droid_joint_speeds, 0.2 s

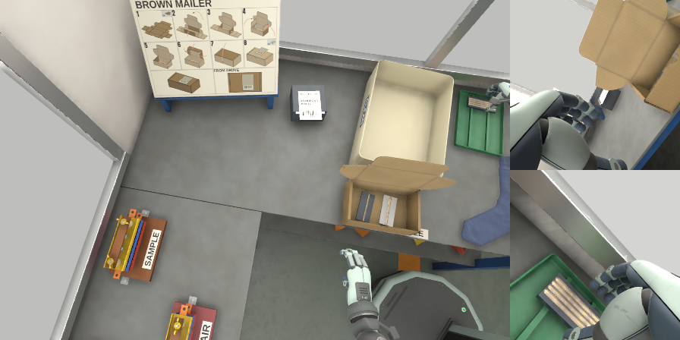R joints 83 66 95 54 59 30 -44, 523 -637 879, 5 -1 -100, 42 -91 3, 55, tips 13 5 105, 18 73 105, 3 73 106, -10 73 102. L joints 135 37 11 101 -26 -7 -80, 588 179 1002, 43 -22 -88, -46 78 -42, 56, tips 12 -5 104, 18 -74 105, 3 -73 105, -10 -74 102. Torso joints 710. Base. Camera 748 354 1827, 22 -24 -94, -75 -66 0

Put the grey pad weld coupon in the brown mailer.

[-0.14, -0.16, -0.10, -0.42, -0.27, -0.23, -0.18, 0.32, 0.000, 0.000, 0.000, 0.000, 0.000, 0.000, 0.000, 0.000, 0.000, 0.000, 0.000, 0.000, 0.00, 0.00, 0.00, 0.00, 0.00, 0.00, 0.00, 0.30, 0.000, 0.000, 0.000, 0.000, 0.000, 0.000, 0.000, 0.000, 0.000, 0.000, 0.000, 0.000, 0.000, 0.000, 0.000, 0.00]
